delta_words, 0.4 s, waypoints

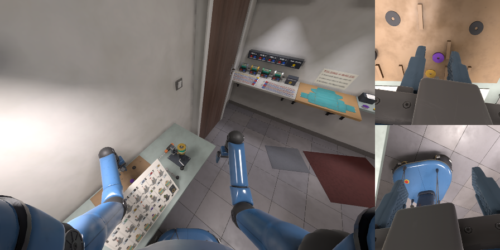R 235 728 392, 0 100 0, 100 0 -2, 94. L -446 855 381, 1 100 0, 71 0 70, 34. Base. Camera 962, 0 72 69, 100 0 0

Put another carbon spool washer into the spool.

R right 0 L left 71 down 56 near 53 ccw 9 B500500500
